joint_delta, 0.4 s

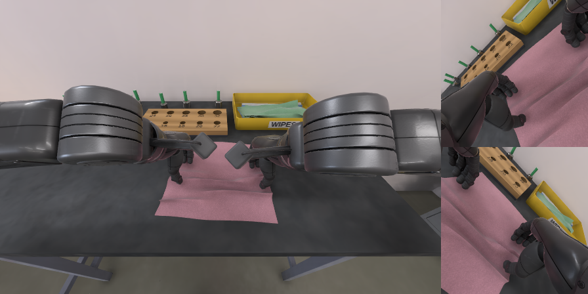R joints 129 41 -86 128 -106 87 -101, 490 -92 17, 1 0 -100, 99 16 1, 45, tips 15 17 124, 21 77 125, 4 77 125, -13 77 122, -28 79 109. L joints 132 41 -90 126 74 -83 78, 503 92 18, 1 0 -100, -99 15 -1, 47, tips 14 -16 124, 21 -78 126, 4 -78 126, -13 -79 122, -27 -81 109. Torso joints 74. Base. Head 0 22. Camera 273 0 307, 73 0 -68, 0 -100 0

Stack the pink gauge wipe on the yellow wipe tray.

R495500497497499497498501t501500500i500500500m500499500r500500500l501500500 L495496498491508499492501t500500500i500500500m500500500r500500500l500500500 B500500500 E500501
